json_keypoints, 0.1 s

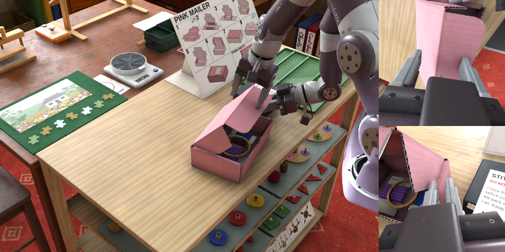R 460 -131 889, 84 38 -39, 41 -91 0, 16. L 446 -26 993, 21 1 -98, -98 0 -21, 70. Base. Camera 64 900 1689, 41 -66 -63, -85 -52 0
{"right": {"points": [358.8, -176.3, 935.6, 452.2, -114.6, 888.9, 466.9, -147.3, 889.0]}, "left": {"points": [421.3, -26.4, 1110.6, 402.4, -25.5, 983.9, 490.3, -25.8, 1002.7]}, "base": [0.0, 0.0, 0.000]}

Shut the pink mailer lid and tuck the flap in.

{"right": {"points": [359.1, -175.9, 930.5, 452.0, -114.3, 882.5, 466.8, -147.1, 882.5]}, "left": {"points": [416.3, -28.4, 1080.9, 403.0, -28.5, 953.5, 489.9, -25.6, 976.0]}}
